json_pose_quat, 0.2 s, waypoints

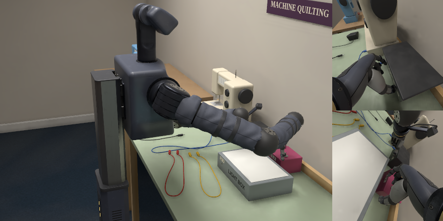R 596 -85 108, 13 0 -99, 1 100 0, 48, tips 15 4 124, 15 89 125, 6 44 74, -10 40 66, -21 39 60. L 603 165 78, 49 -2 -87, -2 -100 1, 48, tips 14 -5 124, 15 -94 124, 6 -43 74, -10 -40 66, -21 -39 60. Base. Camera -320 -1366 894, 29 89 -36, 95 -31 -1
{"right": {"position": [0.596, -0.085, 0.108], "rotation": [0.063, 0.006, 0.998, -0.001], "gripper": 0.048, "thumb": [0.015, 0.004, 0.124], "index": [0.015, 0.089, 0.125], "middle": [0.006, 0.044, 0.074], "ring": [-0.010, 0.040, 0.066], "little": [-0.021, 0.039, 0.060]}, "left": {"position": [0.603, 0.165, 0.078], "rotation": [0.007, 0.967, -0.006, 0.254], "gripper": 0.048, "thumb": [0.014, -0.005, 0.124], "index": [0.015, -0.094, 0.124], "middle": [0.006, -0.043, 0.074], "ring": [-0.010, -0.040, 0.066], "little": [-0.021, -0.039, 0.060]}, "base": [0.000, 0.000, 0.000]}

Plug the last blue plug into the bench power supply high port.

{"right": {"position": [0.598, -0.086, 0.097], "rotation": [0.062, 0.006, 0.998, -0.001], "little": [-0.021, 0.039, 0.059]}, "left": {"position": [0.602, 0.166, 0.079], "rotation": [0.001, 0.965, -0.006, 0.260], "gripper": 0.035, "thumb": [0.022, -0.014, 0.124], "index": [0.020, -0.085, 0.126], "middle": [0.007, -0.043, 0.073], "ring": [-0.010, -0.040, 0.065]}}
